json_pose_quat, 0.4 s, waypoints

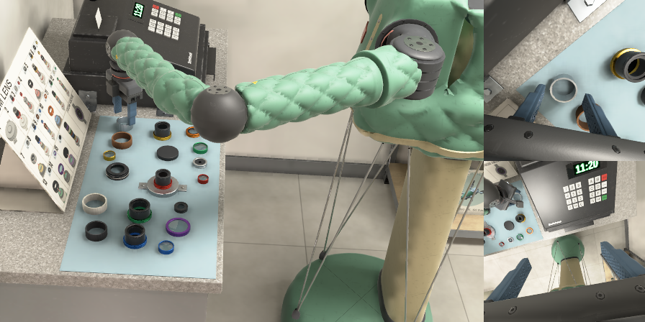R 637 -89 471, 0 0 -100, 0 -100 0, 110. L 797 133 42, 0 0 -100, -66 75 0, 60. Camera 501 1866 1214, -2 -80 -60, -100 -4 8
{"right": {"position": [0.637, -0.089, 0.471], "rotation": [0.001, 1.000, 0.000, -0.001], "gripper": 0.110}, "left": {"position": [0.797, 0.133, 0.042], "rotation": [0.001, 0.351, -0.936, 0.002], "gripper": 0.060}}

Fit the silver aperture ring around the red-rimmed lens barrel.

{"left": {"position": [0.797, 0.131, 0.016]}}
